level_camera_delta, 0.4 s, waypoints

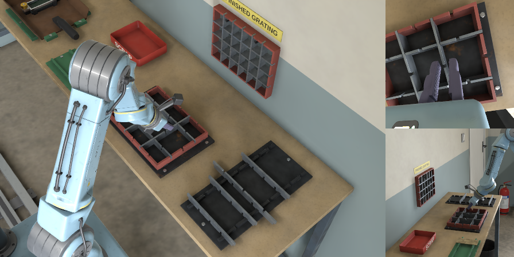R -68 1074 861, 48 82 33, 57 0 -82, 16. Base. Camera 1145, 0 78 62, 100 0 0

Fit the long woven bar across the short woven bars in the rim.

R561487444500551502500 B500500500
